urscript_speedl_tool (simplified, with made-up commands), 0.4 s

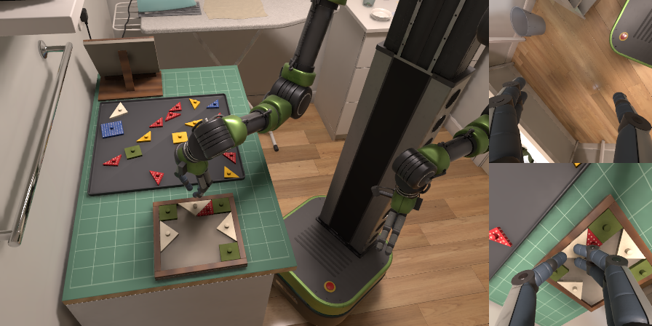R -104 790 638, 0 100 0, 88 0 -48, 10, tips 0 -14 146, 12 13 146, -12 13 147. L 439 850 538, -12 90 -42, 55 41 73, 126, tips 0 75 145, 12 -74 147, -12 -74 147. Base. Camera 870, 3 73 68, 100 -5 0

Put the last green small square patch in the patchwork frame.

right: speedl(in_tool([0.044, -0.255, 0.000, -0.01, 0.01, 0.49]), a=5)
right: rq_move(235)
right: set_thumb([0.000, 0.000, 0.000])
right: set_index([0.000, 0.000, 0.000])
right: set_middle([0.000, 0.000, 0.000])
left: speedl(in_tool([0.001, 0.000, 0.000, 0.00, 0.00, 0.00]), a=5)
left: rq_move(0)
left: set_thumb([0.000, 0.000, 0.000])
left: set_index([0.000, 0.000, 0.000])
left: set_middle([0.000, 0.000, 0.000])
set_base([0.000, 0.000, 0.000])
